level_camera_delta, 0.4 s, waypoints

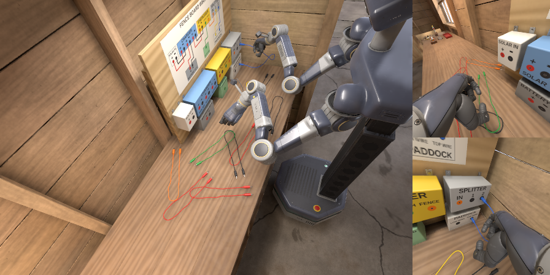R 181 843 1211, -34 94 -7, -22 -1 98, 10, tips 17 29 106, 17 65 108, 7 44 74, -10 40 66, -21 40 59. L -36 867 724, -32 90 29, 68 0 73, 11, tips 17 -29 106, 18 -66 108, 6 -44 74, -10 -40 66, -21 -39 60. Base. Camera 1047, -13 81 58, 99 16 0

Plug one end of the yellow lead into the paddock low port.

R520521408496448505501t500500500i500500500m500500500r500500500l501500500 L500500500500500500501t500500500i500500500m500500500r500500499l500500500
